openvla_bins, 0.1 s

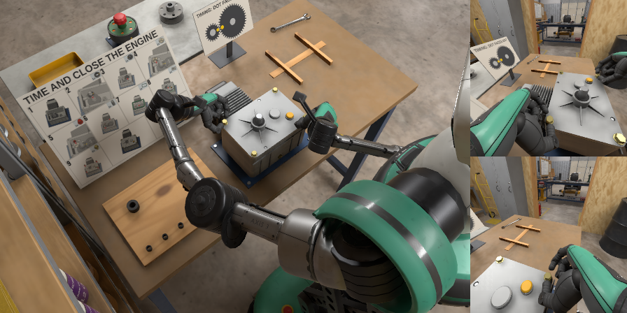R 195 -109 1128, -38 4 93, 75 -57 33, 11, tips 18 28 107, 18 65 108, 6 43 72, -10 41 64, -21 39 58. L -28 -92 1118, 54 58 61, -34 81 -47, 12, tips 17 -28 106, 17 -66 108, 6 -44 72, -10 -40 63, -21 -39 56. Base. Camera 1926, 0 -50 -87

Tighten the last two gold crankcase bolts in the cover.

128 128 128 128 116 107 29 128 128 128 128 128 128 128 128 128 128 128 128 128 128 128 128 128 128 128 115 106 30 128 128 128 128 128 128 128 128 128 128 128 129 128 128 128 128 128 128
